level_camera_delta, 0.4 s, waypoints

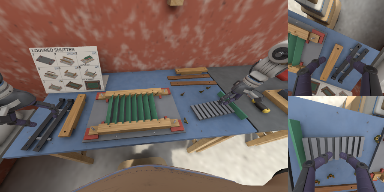R 450 440 322, -19 98 -3, -96 -19 -18, 18, tips 0 -17 146, 0 17 147. L -388 341 171, 0 100 0, -85 0 -52, 53, tips 0 35 146, 0 -35 146. Base. Camera 529, 0 76 65, 100 0 0

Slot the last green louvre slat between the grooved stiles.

R610507505503496478501t500500500i500500500 L500500500500500500501t500500500i500499500 B500500500
